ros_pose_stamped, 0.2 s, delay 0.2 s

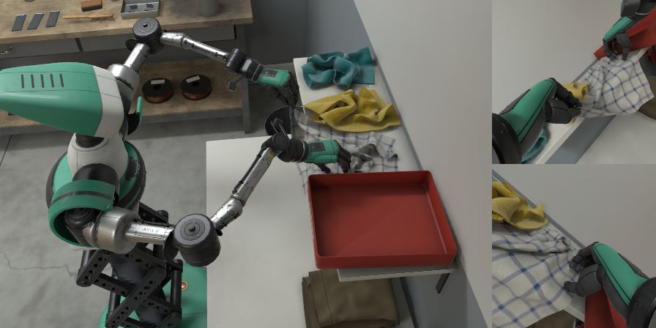R 669 -40 1207, 43 3 -90, 90 8 43, 29, tips 14 21 125, 21 65 125, 4 65 125, -12 66 121, -28 67 109. L 577 212 1231, 49 -23 -84, -75 38 -54, 0, tips 16 -43 124, 24 -51 126, 6 -47 125, -12 -47 122, -28 -49 109. Base. Camera 410 -938 2241, 0 67 -74, 100 -7 -6
right_pose: {position: {x: 0.6687, y: -0.0399, z: 1.2072}, orientation: {x: 0.658, y: 0.720, z: 0.159, w: 0.150}}
right_gripper: {position: 0.0290}
right_thumb: {thumb_x: 0.0142, thumb_y: 0.0207, thumb_z: 0.1255}
right_index: {index_x: 0.0210, index_y: 0.0648, index_z: 0.1251}
right_middle: {middle_x: 0.0042, middle_y: 0.0647, middle_z: 0.1255}
right_ring: {ring_x: -0.0124, ring_y: 0.0655, ring_z: 0.1213}
right_little: {little_x: -0.0277, little_y: 0.0672, little_z: 0.1091}
left_pose: {position: {x: 0.5768, y: 0.2119, z: 1.2310}, orientation: {x: -0.503, y: 0.818, z: -0.235, w: 0.152}}
left_gripper: {position: 0.0000}
left_thumb: {thumb_x: 0.0161, thumb_y: -0.0430, thumb_z: 0.1241}
left_index: {index_x: 0.0242, index_y: -0.0515, index_z: 0.1261}
left_middle: {middle_x: 0.0056, middle_y: -0.0469, middle_z: 0.1255}
left_ring: {ring_x: -0.0123, ring_y: -0.0468, ring_z: 0.1216}
left_little: {little_x: -0.0278, little_y: -0.0485, little_z: 0.1094}
base: {forward: 0.0000, left: 0.0000, turn_left: 0.000}

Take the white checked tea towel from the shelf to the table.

right_pose: {position: {x: 0.7028, y: -0.0360, z: 1.1987}, orientation: {x: 0.659, y: 0.720, z: 0.158, w: 0.151}}
right_gripper: {position: 0.0287}
right_thumb: {thumb_x: 0.0166, thumb_y: 0.0220, thumb_z: 0.1257}
right_index: {index_x: 0.0210, index_y: 0.0650, index_z: 0.1251}
right_middle: {middle_x: 0.0042, middle_y: 0.0655, middle_z: 0.1251}
right_ring: {ring_x: -0.0124, ring_y: 0.0660, ring_z: 0.1213}
right_little: {little_x: -0.0278, little_y: 0.0671, little_z: 0.1092}
left_pose: {position: {x: 0.5794, y: 0.2120, z: 1.2296}, orientation: {x: -0.503, y: 0.818, z: -0.234, w: 0.151}}
left_gripper: {position: 0.0002}
left_thumb: {thumb_x: 0.0187, thumb_y: -0.0701, thumb_z: 0.1107}
left_index: {index_x: 0.0187, index_y: -0.0333, index_z: 0.1179}
left_middle: {middle_x: 0.0051, middle_y: -0.0391, middle_z: 0.1211}
left_little: {little_x: -0.0277, little_y: -0.0494, little_z: 0.1093}
base: {forward: 0.0002, left: 0.0000, turn_left: 0.000}
